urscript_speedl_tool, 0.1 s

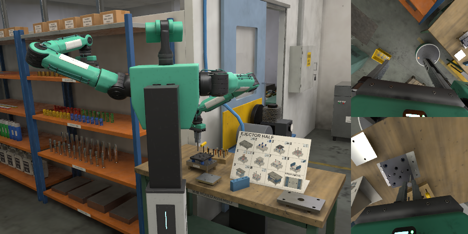R 125 588 1907, 0 100 0, -67 0 74, 14. L -525 131 1786, 0 100 0, 100 0 -10, 110. Base. Camera 773, -1 22 98, 100 4 0

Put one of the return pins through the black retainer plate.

speedl(in_tool([0.144, -0.037, 0.004, 0.00, 0.00, 0.00]), a=5) # right
rq_move(254) # right
speedl(in_tool([0.000, 0.000, 0.000, 0.00, 0.00, 0.00]), a=5) # left
rq_move(0) # left
set_base([0.000, 0.000, 0.00])
